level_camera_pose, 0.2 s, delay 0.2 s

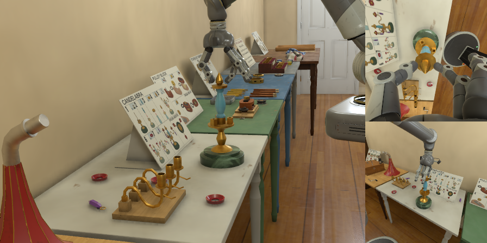R 124 250 1685, 0 100 0, 96 0 -28, 37, tips 0 -32 175, 30 103 172, 0 28 178, -30 105 171. Base. Camera 1374, -1 24 97, 100 5 0
R531562671500600500596500472037t500500500i500500500m500500500r500500500 B500500500

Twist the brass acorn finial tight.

R531562672500600500584500554039i500521486m500501500r500519487
